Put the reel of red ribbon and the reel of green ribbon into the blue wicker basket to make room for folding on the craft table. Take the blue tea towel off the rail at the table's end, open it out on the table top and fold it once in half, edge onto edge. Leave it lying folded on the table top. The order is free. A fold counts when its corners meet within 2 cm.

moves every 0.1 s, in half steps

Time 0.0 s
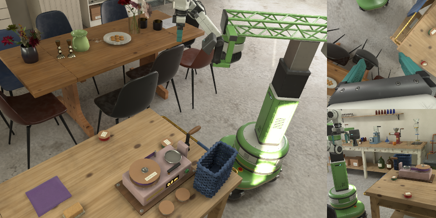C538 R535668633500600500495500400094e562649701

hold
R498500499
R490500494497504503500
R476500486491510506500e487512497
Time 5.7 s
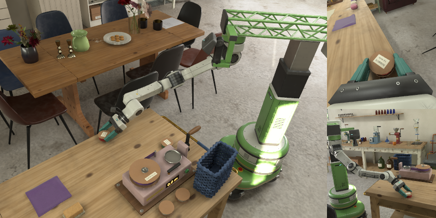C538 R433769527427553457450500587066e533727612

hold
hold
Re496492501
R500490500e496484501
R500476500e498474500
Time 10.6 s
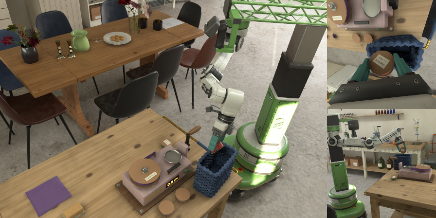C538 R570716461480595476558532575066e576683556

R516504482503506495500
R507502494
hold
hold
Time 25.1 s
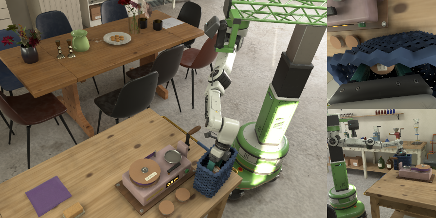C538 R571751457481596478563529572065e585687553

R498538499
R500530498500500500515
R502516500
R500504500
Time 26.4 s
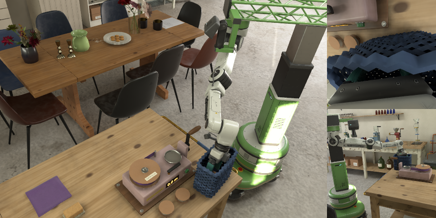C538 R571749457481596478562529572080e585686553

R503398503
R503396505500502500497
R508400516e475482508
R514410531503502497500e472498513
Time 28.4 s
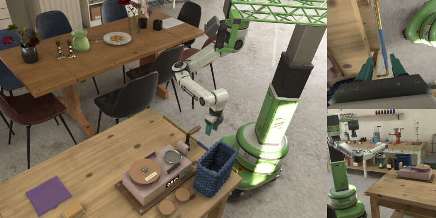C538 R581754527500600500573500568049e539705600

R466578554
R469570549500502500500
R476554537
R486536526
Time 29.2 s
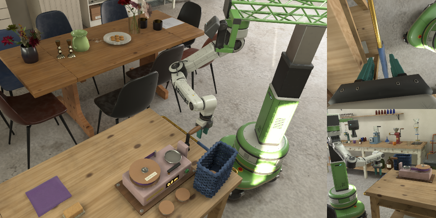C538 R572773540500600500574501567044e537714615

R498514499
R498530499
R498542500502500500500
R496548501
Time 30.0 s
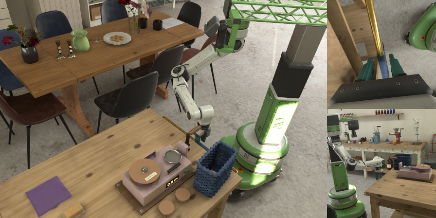C538 R572790540500600501574500567044e540720616

R500516500
hold
hold
R500500500500502500497
R500500500500502500496
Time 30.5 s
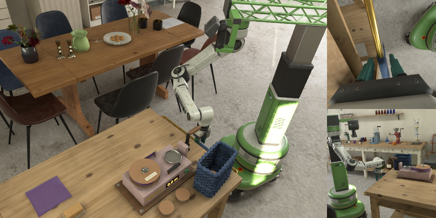C538 R572792540500600500575500566044e541721616

R500498500500500500500
hold
hold
R500500502500500500497
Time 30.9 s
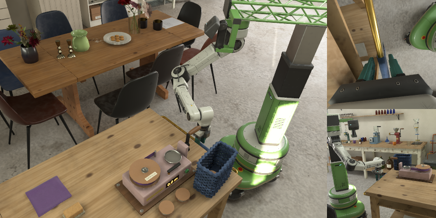C538 R572792540500600500575500567037e541721616

hold
R502500500500500500497
hold
R500500500500500500497
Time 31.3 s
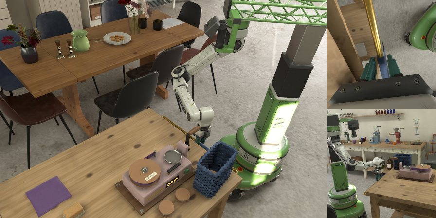C538 R572792540500600500574500567031e541721616

hold
R500498500500500500497
hold
R500498500500500500497
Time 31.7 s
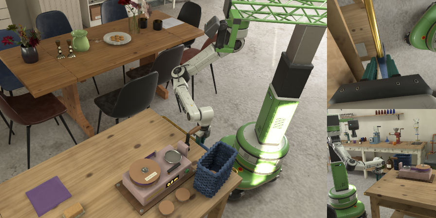C538 R572792540500600500575500567025e541721616

R500500500
R500500500500500500497
hold
R500500500500500500497
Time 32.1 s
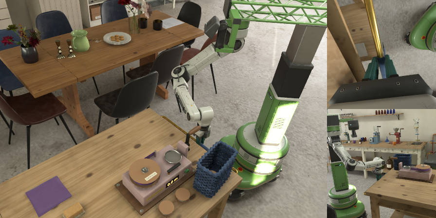C538 R572792540500600500575500567020e541721616

hold
R500500502500500500497
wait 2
R502498500
R502496500
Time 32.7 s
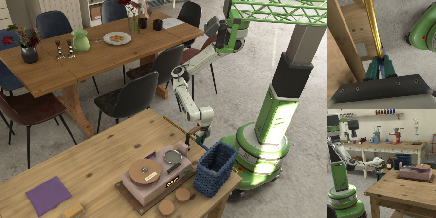C538 R572792540500600500574500567019e541721616

R500492500
R500490502
R500490502
hold
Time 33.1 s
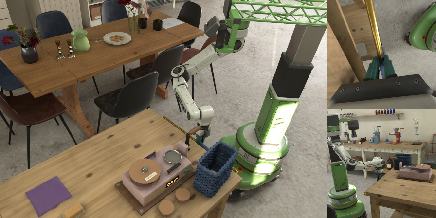C538 R571790540500600500574500567018e541721616

R502494500
hold
R500498502500500500497
hold
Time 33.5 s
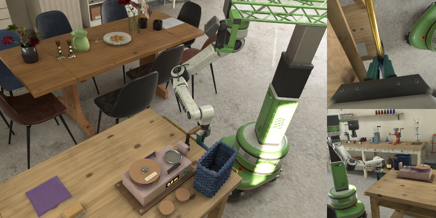C538 R572789540500600500574500567017e540720616

hold
R500498500
hold
R502498500500500500497
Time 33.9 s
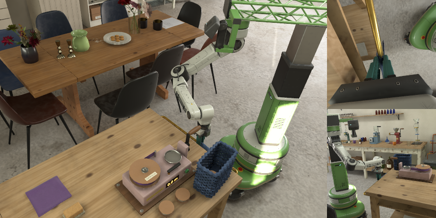C538 R571789540500600500574500567013e540720616

R502496500
R500496500500500500497
R500494500
R500496502500500500497
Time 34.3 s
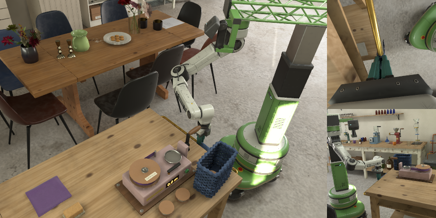C538 R572788540500600500574500567009e540720616

R500498500
R500500500
hold
hold
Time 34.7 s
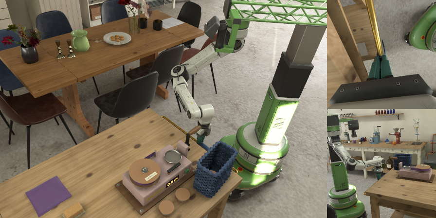C538 R572788540500600500574500567007e540720616

hold
hold
hold
hold
hold
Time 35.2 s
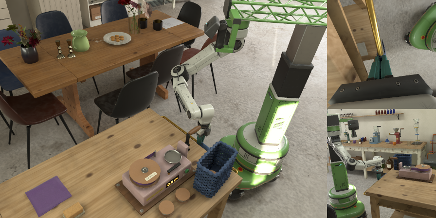C538 R572788540500600500574500567007e540720616

R487494516500500498497
R473488532500500498504
R457488548
R448494556
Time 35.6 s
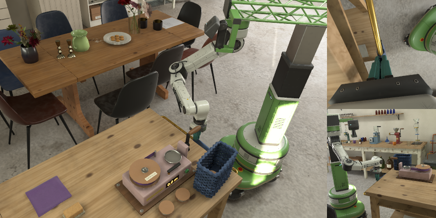C538 R565786548500600500574500567007e537719623

R443498562
R444498564
R444496564
R446494563502500501500
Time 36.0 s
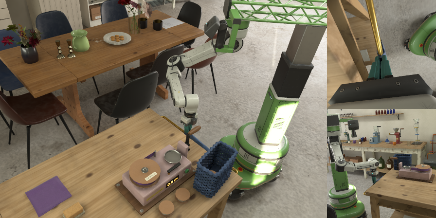C538 R553786561500600500574500567007e534716639

R449480558508500506500
R452466554516500513500
R457450550524500521500
R460438547527500524500
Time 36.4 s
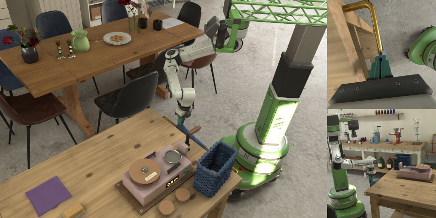C538 R543777573489599512574500567007e531708645

R463432542527500524500
R467436539526500522500
R475452531521500519500
R483468521516500513500e489460480
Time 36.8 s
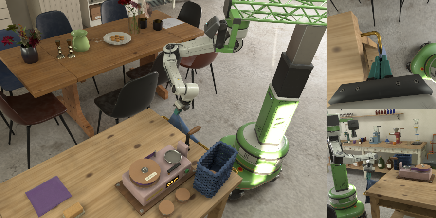C538 R536766580475593528574500567007e526697641

R490482511508500506500e493470487
hold
hold
hold
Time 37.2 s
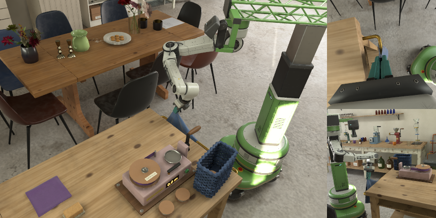C538 R535764581473591530574500567007e525693640

R500500500
hold
hold
hold
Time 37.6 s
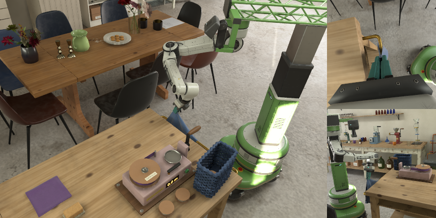C538 R535764581473592530574500567007e525693640

hold
hold
R488498486500494502500
R474498471502486501500
R462496456503478503500
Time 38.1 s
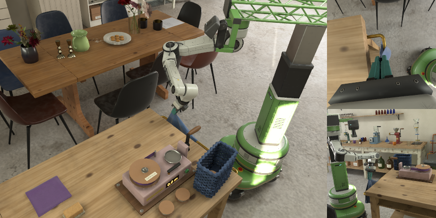C538 R533764578471591530571499570007e525692637

R451494446501474506500
R445492440501470506500
R445494438503470505500
R445494438503470505500
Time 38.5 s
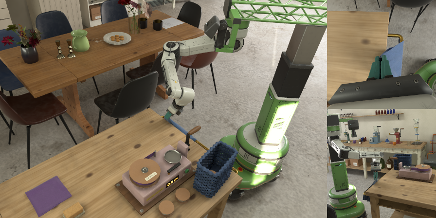C538 R522763566463589525555500584007e525687628

R445494438501470506500
R445494438501470506500
R443496438501470506500
R442500441495472503500
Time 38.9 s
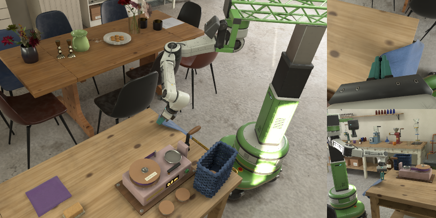C538 R508762551454587516533500595007e526684620

R442504443488476501500
R441506445483480498500
R440508443481482497500
R439510445481482497500
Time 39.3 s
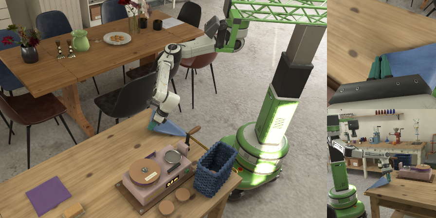C538 R495764538454589499519510598007e527686618

R437510448481480497500
R436508450482482501500
R434508453481486505500
R432506453479490507500
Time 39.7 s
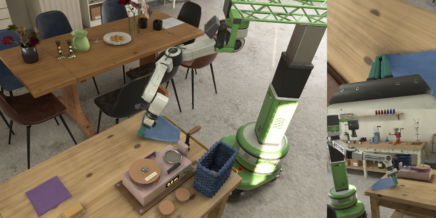C538 R481766528455587482506523597007e528690615

R431506456480492509500
R429504456480492511500
R431504456480490511500
R429504456480490511500
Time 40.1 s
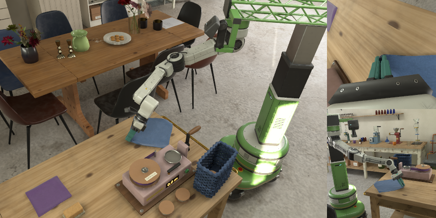C538 R468767519451581469499535594007e531695609

R433504457480492511500
R444502467484494508500
R461502477487496507500
R479502489
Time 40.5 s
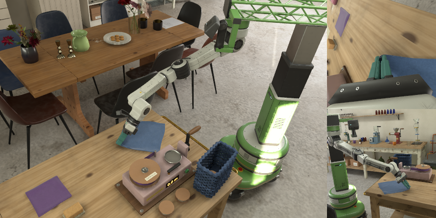C538 R456767512448574458491544589007e538699597

hold
hold
hold
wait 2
R502504501
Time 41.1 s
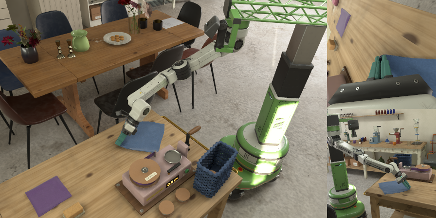C538 R455768512447573457491545589007e539700595

R502508501500500500523
R500508502
hold
R500500500
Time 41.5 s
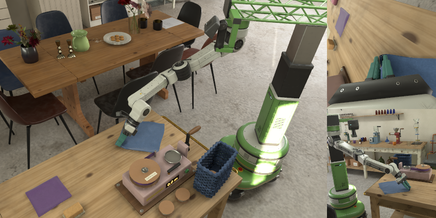C538 R455769512447573457491546589016e540700595

hold
hold
hold
hold
R504486509
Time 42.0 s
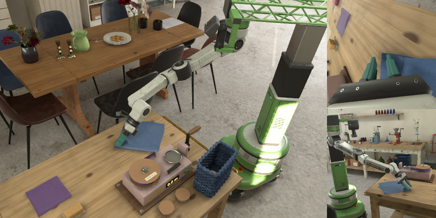C538 R455768511447573457491546588029e540700594

R510468514501502498503
R518456520501508496500
R526460522500514492508
R522474523499522488500
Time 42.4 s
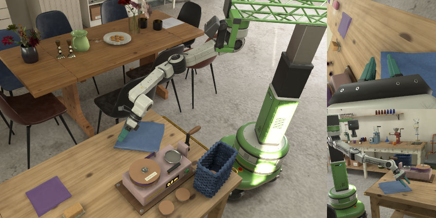C538 R459761515447575460497546589038e532695606

R518490520498530484504
R516500514498534482500
R516500514498534482505
R518502516498534482500
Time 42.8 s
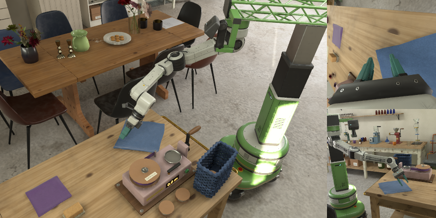C538 R462760519448580471523546586047e532692606

R519504518498534482505
R519506518498532482500
R520506515498532484505
R520504515498534484500
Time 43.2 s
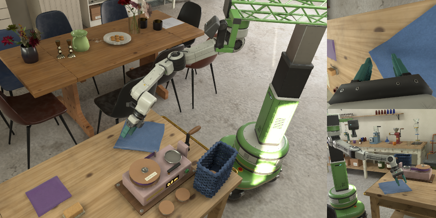C538 R466761523453586481549543576057e532691604

R520504515498534482505
R521504517498534482500
R523506517498532482505
R522504515498532482500
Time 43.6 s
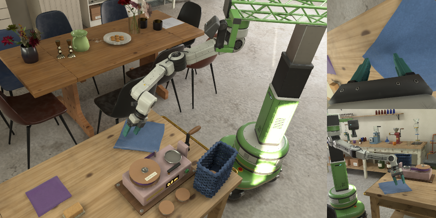C538 R471762526461592490572537559067e533691602

R520504515498534482505
R522504515498534482500
R522506515498532484504
R522506515498532484500
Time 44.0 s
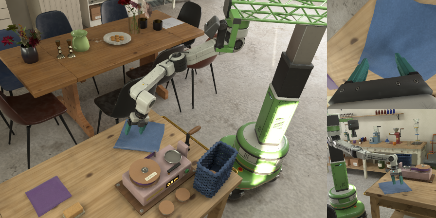C538 R475763529472596497588527539076e534691601

R522504515498534482505
R522502515498534482500
R522504513498534482505
R522504513498532482500
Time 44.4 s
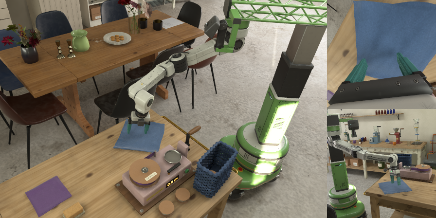C538 R480764532484599501598516515086e534691600

R522502513498532482504
R522502513498532484500
R519502512498530486500
R515502509497522488500
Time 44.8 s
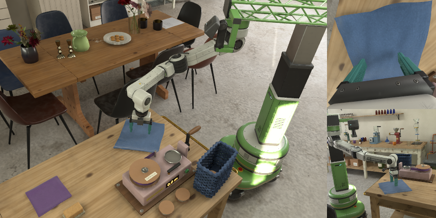C538 R484765535496600501600504491090e534692600

R510502506498514492500
R505502505499508496500
hold
hold
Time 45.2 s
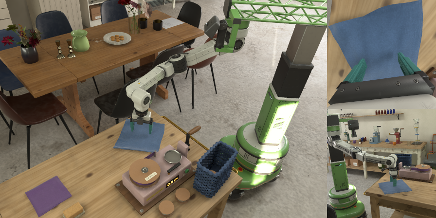C538 R486765536500600500599500484090e534693601

hold
R500510498500498500500
R497522497
R499528496
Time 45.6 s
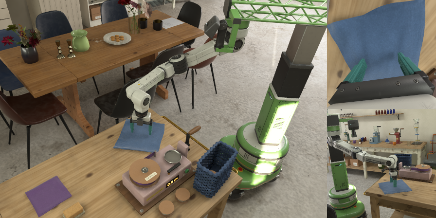C538 R485768535500600500599500484090e535694600

R499522496
R500512498
hold
R500500500
hold
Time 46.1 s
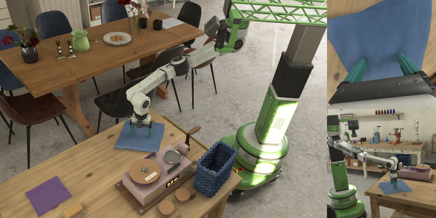C538 R485771535500600500599500485090e536695597

hold
R500500500
R500502500
R500504500
R502504500500498500500
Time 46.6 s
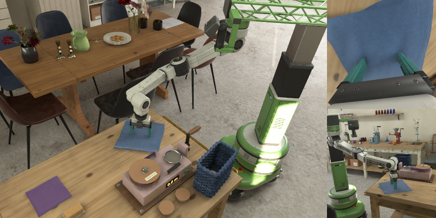C538 R485772535500600500599500485090e537695597

R502502500500490500500
R500502500500480500500
R500504500500470500500
R500504502500466500500
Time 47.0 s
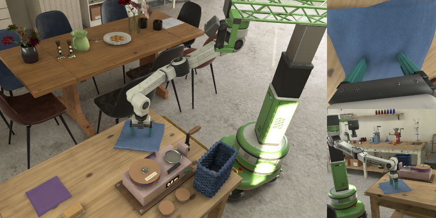C538 R485772535500600500600500502090e537695596

R500502502500464500500
R500504502500462500500
R500502500500462500500
R500502500500462500500
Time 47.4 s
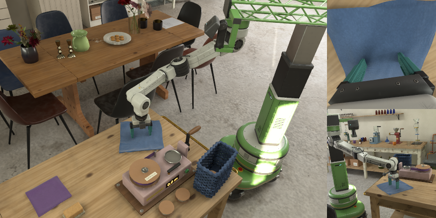C538 R485772535500600500597500525090e537695597

R500502502500462500500
R500504502500462500500
R500504502500462500500
R502502500502462500500
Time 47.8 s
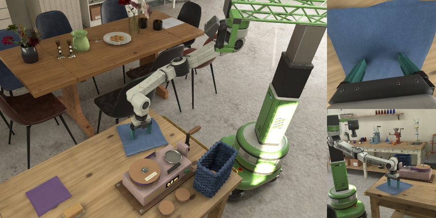C538 R485773535500600500584500554090e537695597

R500502502502462500500
R500502502500464500500
R500504502500468500500
R502502500500474500500
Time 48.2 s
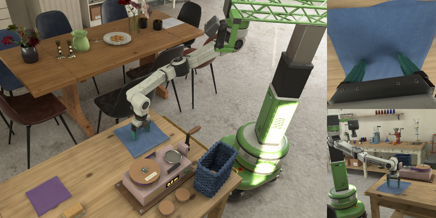C538 R485773535500600500568500573090e537695597

R502502500500486500500
hold
hold
R500502502500494500500
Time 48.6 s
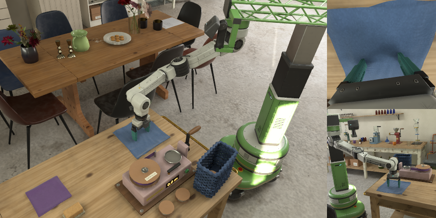C538 R485772535500600500565500576090e537695597

R500504502500486500500
R500504502500478500500
R500502502500470500500
R500502502500464500500
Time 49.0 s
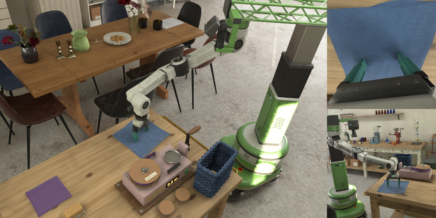C538 R485773535500600500550500587090e537695597

R500502500500464500500
R500502500500464500500
R500502500500464500500
R500504502500464500500
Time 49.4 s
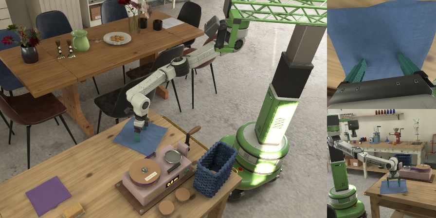C538 R485773535500600500528500596090e537695597

R502504500500464500500
R502502500500464500500
R500502500500464500500
R499502502500464502500
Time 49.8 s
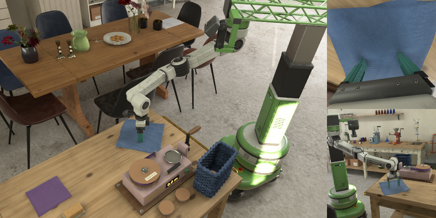C538 R485772535500600500499500600090e537695596

R498502500501464504500
R493502496500464506500
R487502491498466509500
R480502486497466511500
